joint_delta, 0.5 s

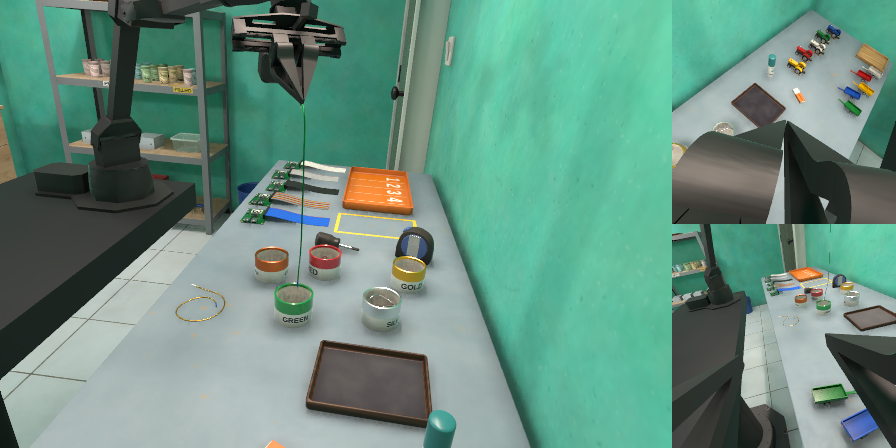R joints -1 -15 143 81 74 49, 307 -283 221, 14 95 -29, 99 -12 9, 66. L joints 27 21 57 27 67 140, 529 139 337, 31 -63 -72, -90 -44 0, 1. Camera 624 -410 407, -6 91 -40, 99 10 7

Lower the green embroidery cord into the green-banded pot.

L492464646521416432499
